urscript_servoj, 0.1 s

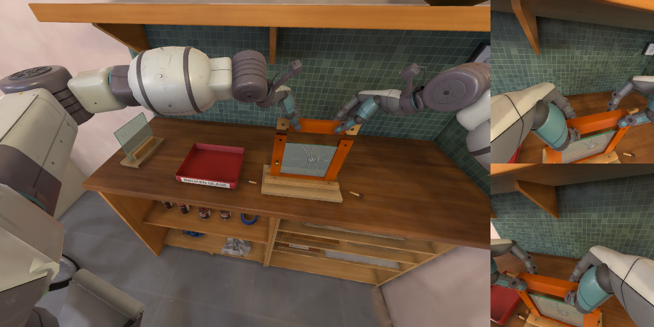R joints 78 48 -59 107 80 -60 52, 691 -61 299, -14 55 -82, 97 25 0, 13, tips 22 42 153, 29 75 154, 6 75 154. L joints 98 54 -85 123 55 -61 104, 659 69 299, 14 -56 -82, -97 -24 0, 13, tips 22 -41 153, 30 -74 155, 6 -74 154. Torso joints 563. Base. Head 22 43. Camera 112 31 606, 68 27 -69, 37 -93 0
servoj([1.3692, 0.8396, -1.0359, 1.8624, 1.3895, -1.0397, 0.9030]) # right
rq_move(227) # right
set_thumb([0.022, 0.042, 0.153]) # right
set_index([0.029, 0.075, 0.154]) # right
set_middle([0.006, 0.075, 0.154]) # right
servoj([1.7133, 0.9459, -1.4859, 2.1411, 0.9555, -1.0630, 1.8068]) # left
rq_move(227) # left
set_thumb([0.022, -0.041, 0.153]) # left
set_index([0.030, -0.074, 0.155]) # left
set_middle([0.006, -0.074, 0.154]) # left
set_torso([0.563])
set_base([0.000, 0.000, 0.0000])
set_head([0.3810, 0.7564])

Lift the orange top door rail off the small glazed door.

servoj([1.3783, 0.8382, -1.0324, 1.8620, 1.3936, -1.0476, 0.9061]) # right
rq_move(255) # right
set_thumb([0.029, 0.089, 0.128]) # right
set_index([0.029, 0.043, 0.139]) # right
set_middle([0.007, 0.059, 0.146]) # right
servoj([1.7248, 0.9456, -1.4835, 2.1408, 0.9694, -1.0676, 1.8013]) # left
rq_move(255) # left
set_thumb([0.029, -0.087, 0.128]) # left
set_index([0.029, -0.040, 0.138]) # left
set_middle([0.007, -0.056, 0.145]) # left
set_base([0.000, 0.000, 0.0003])
